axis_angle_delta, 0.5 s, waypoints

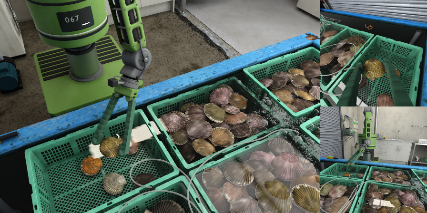R 741 -65 477, 41 -55 -73, -80 -60 0, 87. Camera 1275 -131 1222, -61 30 -73, 45 90 0

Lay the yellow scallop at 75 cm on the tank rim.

position: -3.6 19.2 2.8; rotation: 0.00 0.01 1.00 26.2; gripper: 8.4
